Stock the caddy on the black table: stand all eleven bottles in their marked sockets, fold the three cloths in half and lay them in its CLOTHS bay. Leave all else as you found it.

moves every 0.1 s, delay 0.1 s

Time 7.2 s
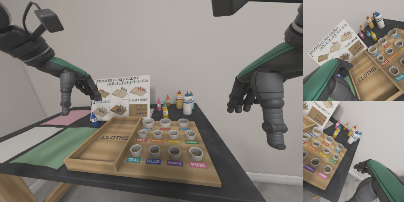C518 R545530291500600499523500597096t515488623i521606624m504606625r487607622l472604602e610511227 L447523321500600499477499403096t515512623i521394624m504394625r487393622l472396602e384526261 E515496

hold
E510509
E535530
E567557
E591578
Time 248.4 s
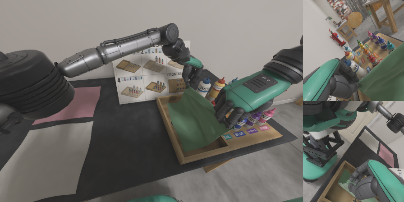C544 R556557287512599504404513476000t516540623i521555625m504555624r487550622l472552609e629533240 L544562341514599503404515477000t515460623i522447626m504448625r487453622l473451609e449528284 E491531

R496514500499501504500 L498512500504500504500
R494516500499501504500 L497515500505501505500
R493517500499501505500 L496516500505501506500
R491517500499501506500e502505494 L495515500505500507500
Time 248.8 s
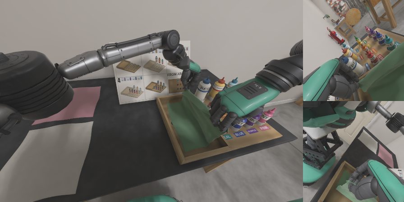C544 R554563287507600502403508477000t516540623i521555625m504555624r487550622l472552609e629534238 L543568341509599508403510478000t515460623i522447626m504448625r487453622l473451609e448529284 E491531

R490516499499502506500e502505495 L493513500505500507500
R489515499499502506500e501503496 L492512500504501507500
R488514499500501506500e501501496 L491510499504501507500
R488514498499501506500m501496499e501502497 L490511498504500507500
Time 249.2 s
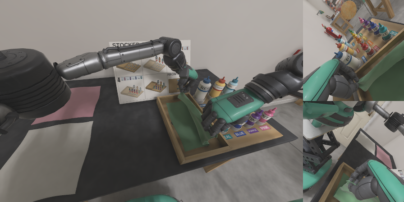C544 R549570287499600500402499479000t516541623i521555625m504555624r487550622l472552609e630535236 L540573342499599515402502479000t515460623i522447626m504448625r487453622l473451609e448528284 E491531

R487514498499501507500 L489510498504500507500
R486514498499502507500 L489509498504500507500e495502500
R487513497499502507500 L489508498504500506500
R487512497499502507500 L489507497504500506500
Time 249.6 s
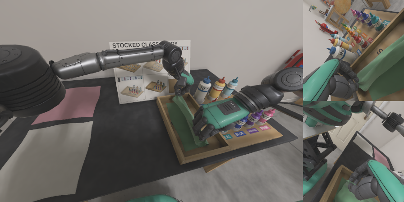C544 R543576286489599499402489481000t516540623i521555625m504554625r487550622l472552609e630536235 L535578341488597521402493479000t515460623i522447626m504448625r487453622l473451609e446527284 E491531

R486512497499502507500 L488507498504500507500
R486512497499501507500 L487506498504500507500
R489509498499501506500 L489505498504500506500
R492506498499501504500 L492503498503500505500
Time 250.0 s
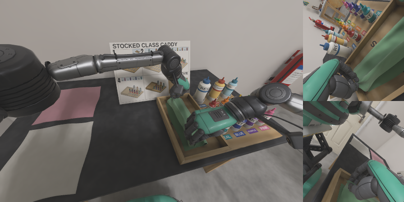C544 R537581285479598497404478484000t516541623i521555625m505554625r487550622l472552609e630536235 L529581340479594527404485479000t515460623i522447626m504448625r487453622l473451609e443526284 E491531

R496503498500501502500 L495501499
hold
hold
hold
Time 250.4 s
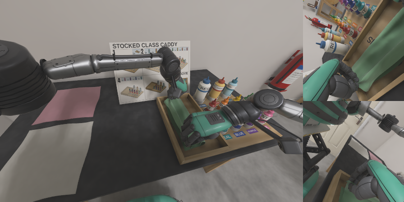C544 R535583285475597497404475485000t515541623i521555625m505554625r487551622l472552609e630536235 L527582340475592529404481478000t515460623i522447626m504448625r487453622l473451609e442525283 E491531

hold
R502495501500499499500 L502497500500500499500
R504490501500499498500 L503493500499501497500
R507485501501499496500 L505488501498501495500
R509481501501499494500 L506486502498501494500
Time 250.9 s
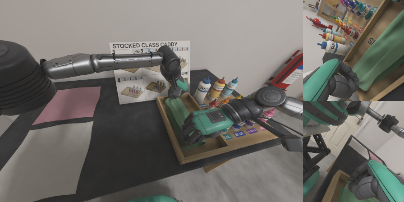C544 R536581285476597496404476484000t515541623i521555625m505554625r487550622l472552609e630536236 L528581340477593529404483479000t515460623i522447626m504448625r487453622l473451609e442525283 E491531

R511479502501499494500 L508485501498501494500
R511480502501499494500 L508485502497500494500
R512481502501499494500 L509485502497500494500
R512481502501499494500 L510486502498501494500
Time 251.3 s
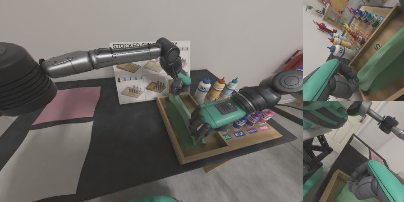C544 R541573286485599498403485483000t515541623i521555625m505554625r487550622l472552609e630535235 L531575341486596525402491480000t515460623i522447626m504448625r487453622l473451609e442526284 E491531

R512480502500499494500 L510485502498501492500
R513480502501499493500 L511485502498501491500e501501500
R514480503501499492500 L512485502498501491500e502501500
R515481503501499492500 L513486501498501491500e504504501
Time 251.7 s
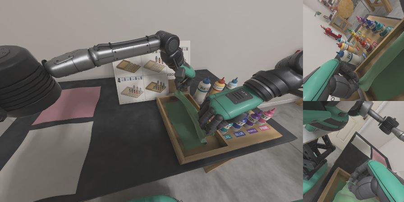C544 R546565287494600500402494481000t515541623i521555625m505554625r487550622l472552609e630535237 L536568342497597522402501481000t515460623i522447626m504448625r487453622l473451609e443526284 E491531

R515487503501499493500 L514490502498501490500e504507501
R516493503501499493500 L515495503499501490500e504509501
R518501503501499494500 L517503504501502490500e505509501
R518509504501500495500 L518511503501502491500t502486495e505510500
